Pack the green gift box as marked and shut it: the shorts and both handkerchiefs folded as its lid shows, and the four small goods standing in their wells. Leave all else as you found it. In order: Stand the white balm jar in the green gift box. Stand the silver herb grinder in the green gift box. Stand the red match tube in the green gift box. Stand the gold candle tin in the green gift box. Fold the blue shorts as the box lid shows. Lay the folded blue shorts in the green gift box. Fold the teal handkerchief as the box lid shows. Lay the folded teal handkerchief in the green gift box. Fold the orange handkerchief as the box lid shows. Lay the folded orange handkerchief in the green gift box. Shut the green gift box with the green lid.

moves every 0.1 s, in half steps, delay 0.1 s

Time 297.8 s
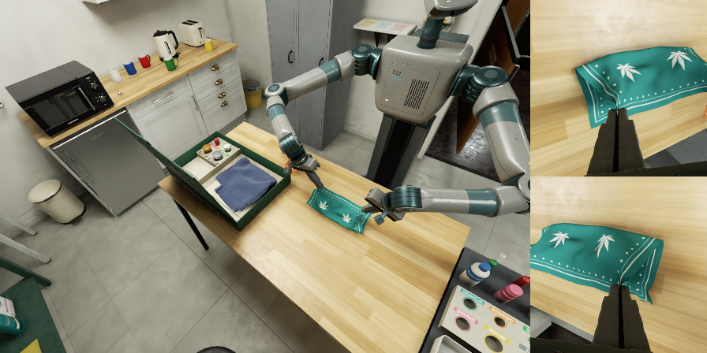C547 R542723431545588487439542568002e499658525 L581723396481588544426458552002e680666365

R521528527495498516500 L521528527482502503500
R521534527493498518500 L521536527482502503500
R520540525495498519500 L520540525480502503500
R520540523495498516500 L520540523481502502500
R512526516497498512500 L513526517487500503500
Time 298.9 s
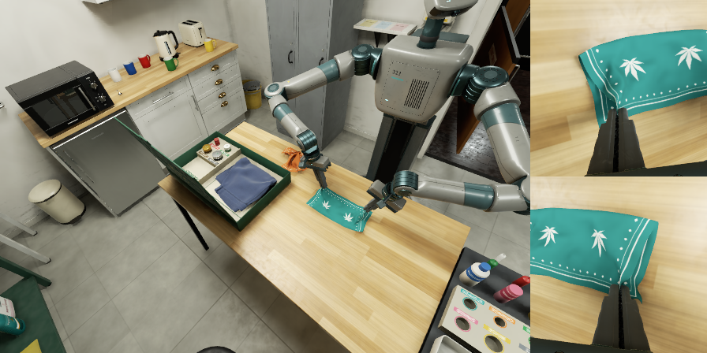C547 R547733438530594483431534564002e499661529 L587734403478594528428465560002e684669365

R500500500
hold
hold
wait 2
R502510506501500507500 L506510505493502498500
R503520510500500513500 L513520510488502497500
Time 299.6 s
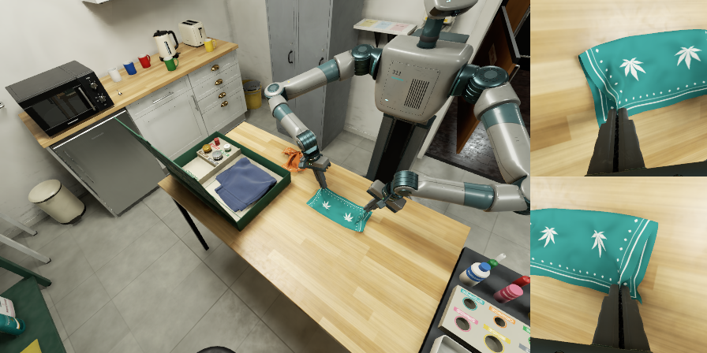C547 R547734438530594483431534564002e499661529 L587734403478594527428466560002e684669365

R505528514501500517500e501500489 L517528515483500498500
R505528514501500517500 L517528515483500498500
R506524511 L514526512
R505522506 L510522510494500499500
R504520505 L508522507
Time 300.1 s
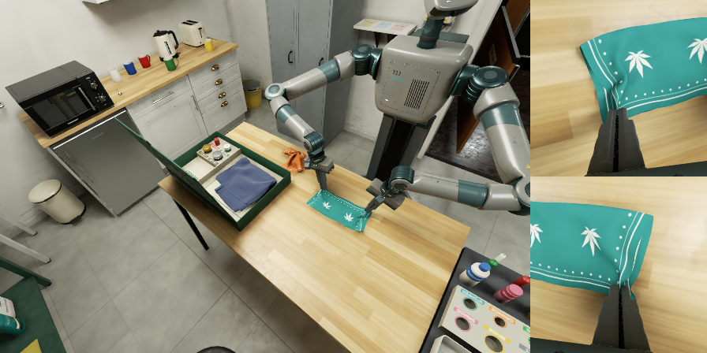C547 R548740440520597483428526564002e499661528 L590740406480596518428473564002e683671366

R505518506 L506518508
R505512506 L505512506
hold
hold
hold
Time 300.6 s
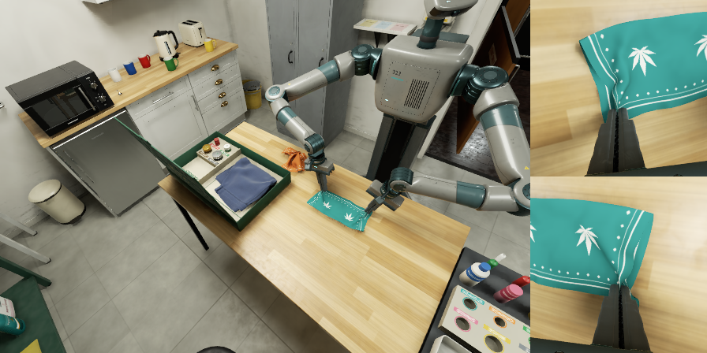C547 R548743441520597483428526564002e499663528 L590743407480596517428473564002e684673367

R497500502504500505510 L503498498496500495510
R494500505506500508513 L506500495494500492513
R495500506507500509500 L506500495493500491500
R495500506509500511507 L509500495490500490507
R496500508509500511500 L508500497490500490500
